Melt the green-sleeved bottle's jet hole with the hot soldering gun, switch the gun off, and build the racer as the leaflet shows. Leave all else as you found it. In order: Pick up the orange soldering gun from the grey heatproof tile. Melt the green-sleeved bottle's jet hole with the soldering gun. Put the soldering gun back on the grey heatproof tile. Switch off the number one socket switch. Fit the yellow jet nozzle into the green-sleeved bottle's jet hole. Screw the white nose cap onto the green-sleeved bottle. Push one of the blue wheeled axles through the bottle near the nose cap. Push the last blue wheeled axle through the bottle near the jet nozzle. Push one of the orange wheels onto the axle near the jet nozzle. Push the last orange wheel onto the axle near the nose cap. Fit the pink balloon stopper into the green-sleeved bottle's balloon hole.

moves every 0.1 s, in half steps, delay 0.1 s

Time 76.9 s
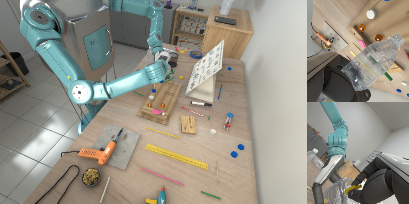C546 R522607419524579557526439575001t515535624i517557625m507545563e441605361 L531626428579525443560445559021t519471623i522434624m504436624e506576535

R498490493
Lt503477492
R500494497
hold
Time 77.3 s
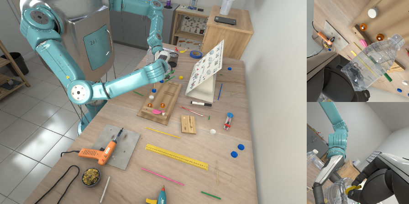C546 R521606418523579557526439575001t515535624i517557625m506545563e441604360 L531625427578525443560446559020t517471623i522435624m504436624e506576535

Rt502522491i503478490 Lt504479494i499517496
R501498499t501508498i501492498 Lt503483496i499514497m500504498
R501500501t500499500i500501500 Lt503486496i499513497
R501502501 Lt503487497i499512497m500503499
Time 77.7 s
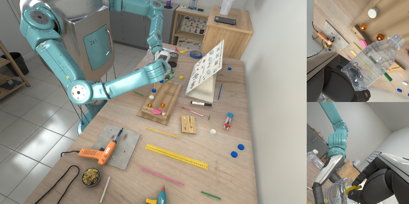C546 R521606418524579557526439575002t515534624i517558626m507545563e441604360 L531625427579525443560445559022t518472623i521434625m504436624e506576535

R501502501t500498500i500502500 Lt503488497i499511497m500502499
R500500500t500498500 Lt503489498i499510498
R497492494t500495500i499505500m500500502 Lt503490498m500501499
R492478485t501492500i499511499
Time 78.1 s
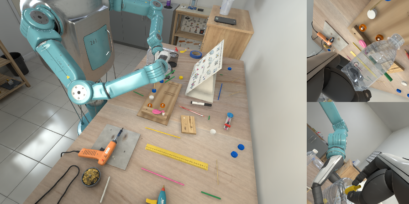C546 R521606418524579557526439575006t515532624i517560626m506545563e441604360 L531626428579525443560445559023t519472623i521434625m504436625e506576535

R491468478i498511498m500499507 Lt502490498
R492468476t500496500i499506499m500497506 Li500510498
R494472480i499501500m500499508
R497484489 Lt501490498
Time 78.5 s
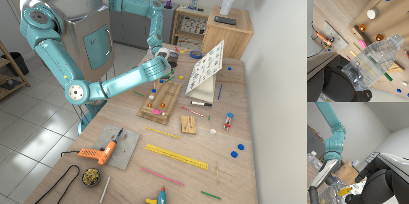C546 R520600414524579556526439575017t515525624i515571625m507543569e440602357 L531626428579525443560445559024t521473623i521433625m504436624e506576535

R498494496m500501504
hold
Ri500499500
hold
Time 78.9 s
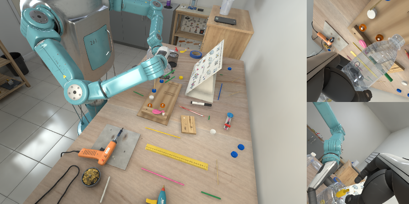C546 R519598413524579556526439575017t515524624i515570625m507543574e440601356 L531626428579525443560445559024t520473623i522433625m504436624e506576535

Rt500496501i500505501m499500504
Rt500485502i502516502m499504521
Rt500475501i504527501m498525542
Rt501472499i505526499m499549546
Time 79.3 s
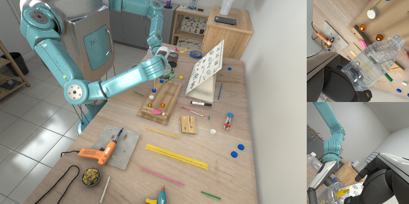C546 R519598413524579556526439575031t515516626i516580627m506544587e440601356 L531626428579525443560445559024t520473623i522433625m504436624e506576535

Rt500476497i506520497m499557530
Ri505511497m502540510 Lt502490498m499500500
Rt500493498m502521500
hold
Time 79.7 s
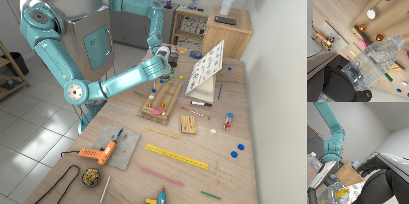C546 R519598413524579556526439575096t515490624i522604625m505599626e440601356 L531626428579525443560445559024t520473623i522433625m504436624e506576535

R500502500t500502500i501494501m501498499
R497504500499502501500t500508502i501487502m500490500e494496492 L501498501499496504500
R496510502497506503500t500513501i500484501m500488500 L504494504498492509500
R493516502495510506500t500515501i500487500m500488500 L509490508495488517500
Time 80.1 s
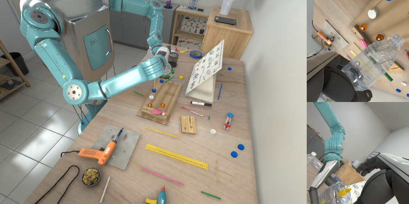C546 R519599413524580556527440575090t515492624i524596626m506599625e440601356 L531625428579526445560447560024t521473623i522433625m503435625e506576535

R490522502493512507500t500512500i500489500m500488500 L512488511492484523500
R489526500490516507500t500511500i500488500m500488500 L515486511491480524500
R489528503489516509500t500512500i500495500m500488500 L515486511491478527500
R487528502491516510500i500495500m500495500 L516486512490478529500
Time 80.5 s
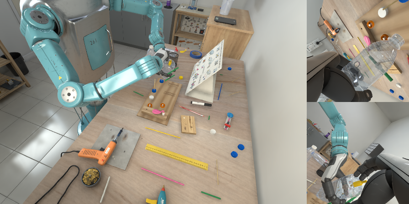C546 R517604413525584548538446575059t515508625i524581626m506584625e436602353 L534623430581536453559460570024t521473623i522433625m503435625e506575537

R489528503491518510500t500503500i500497500m500495500 L518484513491478527500
R489528503489518509500t500502500 L516484512491478527500
R489528503489516509500t500502500 L516484512490476529500
R489530500491516510500t500501500 L516486512490478529500
